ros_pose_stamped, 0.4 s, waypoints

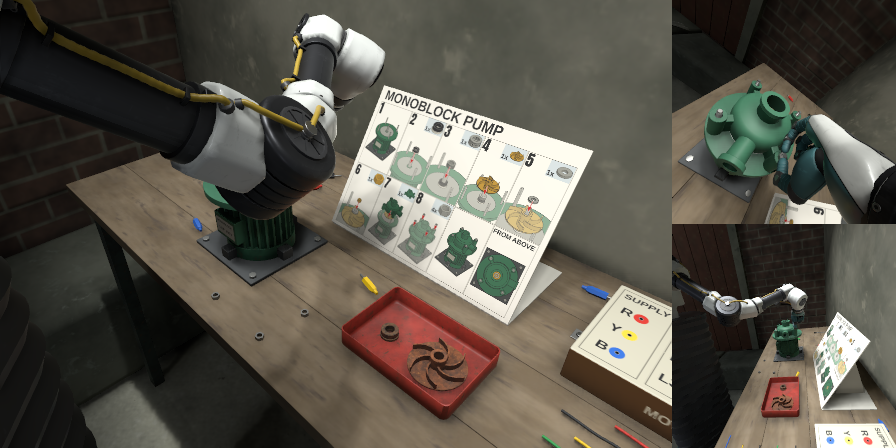R 485 -458 192, 1 9 -100, 76 64 7, 1, tips 18 34 106, 21 58 108, 6 43 67, -9 40 59, -21 40 53. Base. Camera -315 -439 592, 82 -9 -57, -12 -99 -1
pose: {position: {x: 0.4848, y: -0.4578, z: 0.1924}, orientation: {x: -0.419, y: -0.907, z: -0.042, w: 0.012}}
gripper: {position: 0.0012}
thumb: {thumb_x: 0.0178, thumb_y: 0.0342, thumb_z: 0.1058}
index: {index_x: 0.0205, index_y: 0.0576, index_z: 0.1078}
middle: {middle_x: 0.0063, middle_y: 0.0434, middle_z: 0.0668}
ring: {ring_x: -0.0094, ring_y: 0.0401, ring_z: 0.0589}
little: {little_x: -0.0210, little_y: 0.0398, little_z: 0.0535}
base: {forward: 0.0000, left: 0.0000, turn_left: 0.000}

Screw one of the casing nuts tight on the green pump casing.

pose: {position: {x: 0.4833, y: -0.4583, z: 0.1920}, orientation: {x: -0.561, y: -0.827, z: -0.037, w: 0.017}}
gripper: {position: 0.0000}
thumb: {thumb_x: 0.0208, thumb_y: 0.0506, thumb_z: 0.0957}
index: {index_x: 0.0220, index_y: 0.0421, index_z: 0.0979}
middle: {middle_x: 0.0063, middle_y: 0.0444, middle_z: 0.0629}
ring: {ring_x: -0.0100, ring_y: 0.0417, ring_z: 0.0568}
little: {little_x: -0.0210, little_y: 0.0408, little_z: 0.0515}
base: {forward: 0.0001, left: 0.0000, turn_left: 0.000}
